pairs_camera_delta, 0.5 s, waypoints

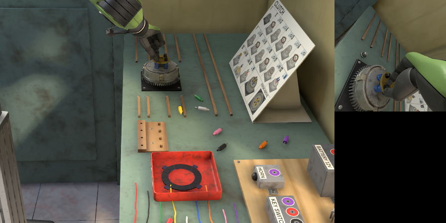R -37 -189 1647, 39 82 43, 24 -54 81, 0, tips 15 35 124, 16 57 125, 6 43 74, -10 40 65. Base. Camera 814, 3 -85 -53

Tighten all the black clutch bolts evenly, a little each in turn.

position x=+1 y=+1 z=+1 rotation rx=+1.4 ry=+18.5 rz=+17.3 thumb thumb_x=+3 thumb_y=+21 thumb_z=-8 index index_x=+3 index_y=-19 index_z=-9 middle middle_x=+1 middle_y=+0 middle_z=-6 ring ring_x=+0 ring_y=+0 ring_z=-4 | base forward=+0 left=+0 turn_left=+0.0
